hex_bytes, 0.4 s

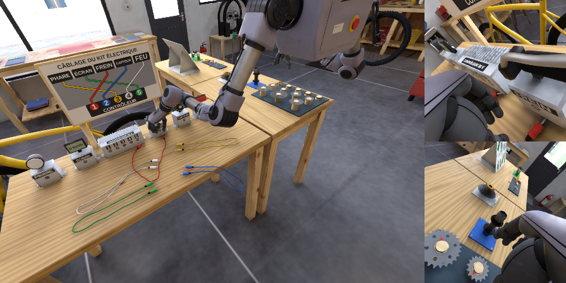R 424 458 1308, -2 100 -2, -55 0 84, 96, tips 15 -12 123, 26 105 124, 5 106 125, -16 106 122, -40 102 103. L -322 589 845, -1 100 2, 98 1 18, 22, tips 15 -29 124, 22 -66 125, 5 -66 125, -11 -40 66, -27 -37 59. Base. Camera 672, -5 63 77, 100 7 0

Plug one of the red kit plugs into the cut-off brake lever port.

8008008008008008000008008008008008008008008008008008008008008008008E88279B17E9801753C54800800800800800800800800800800800800800800800800800800
